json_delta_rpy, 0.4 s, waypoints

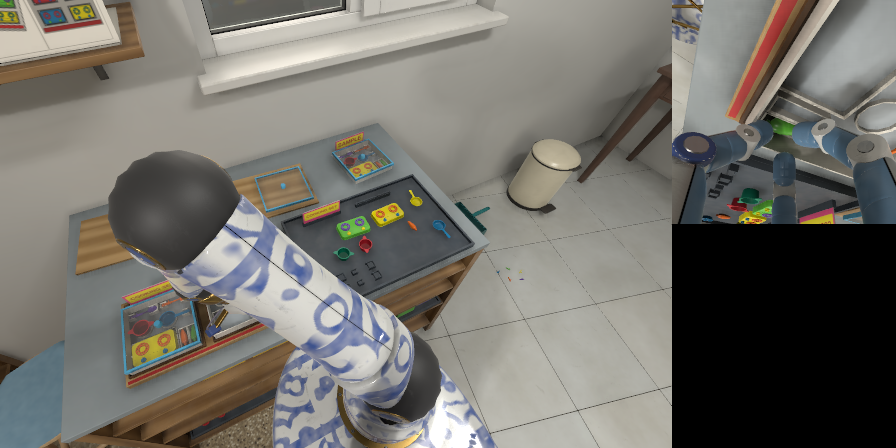R 372 131 56, 11 -35 -93, 99 -1 12, 19, tips 0 -18 147, 14 8 146, -16 9 147. Base. Camera 7 118 781, 55 -27 -79, -44 -90 0

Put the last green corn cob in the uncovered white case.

{"arm": {"position": {"x": -0.2, "y": -1.0, "z": 14.9}, "rotation": {"roll": -0.1, "pitch": 0.0, "yaw": 0.0}, "grip": 0.24, "thumb": {"thumb_x": 0.0, "thumb_y": -10.5, "thumb_z": 0.1}, "index": {"index_x": 5.1, "index_y": 3.5, "index_z": 0.0}, "middle": {"middle_x": -4.6, "middle_y": 2.6, "middle_z": -0.6}}}
